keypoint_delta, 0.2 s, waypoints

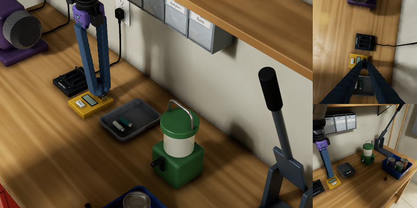R -174 1067 1304, 4 100 4, 76 -6 65, 0. Camera 1132, 1 66 75, 100 -1 0

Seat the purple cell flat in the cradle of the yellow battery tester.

R500516499497500499503499505
